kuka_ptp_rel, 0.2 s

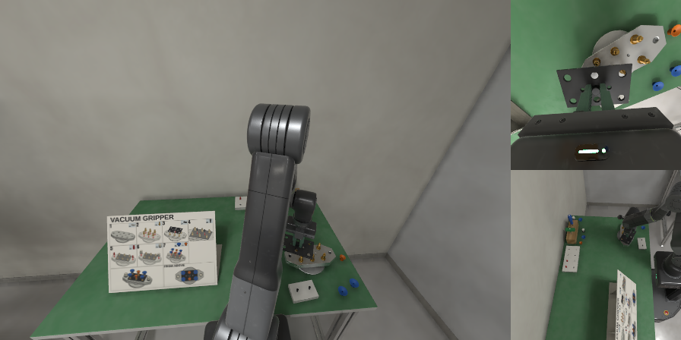R joints 26 31 107 0 42 -1, 380 -224 983, 0 0 -100, -42 -91 0, 15. Torso joints 533. Base. Camera -79 -8 1601, 87 -7 -49, -8 -100 0

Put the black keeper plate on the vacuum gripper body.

PTP_REL {A1 4.94, A2 3.75, A3 -4.20, A4 0.05, A5 0.44, A6 -19.80}
GRIP(0.0)
